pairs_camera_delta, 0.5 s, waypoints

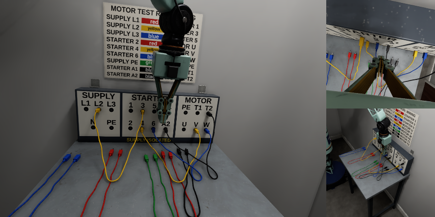R -1 33 641, -12 92 37, 98 5 20, 0. Base. Camera 337, 7 -97 -24

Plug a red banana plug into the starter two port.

position x=-2 y=+101 z=+24 rotation rx=+0.2 ry=+0.4 rz=-1.1 | base forward=+0 left=+0 turn_left=+0.0
